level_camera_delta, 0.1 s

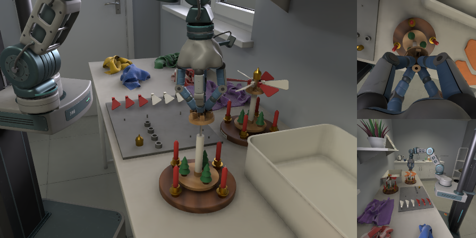R 63 307 691, 7 100 -1, -14 0 -99, 13, tips 0 -16 157, 16 0 158, 0 16 157, -16 0 158. Base. Camera 563, 1 45 89, 100 -3 0

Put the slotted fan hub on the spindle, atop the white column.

R502506500501500504487t500507497i486500493m500488494r514500493 B500500500
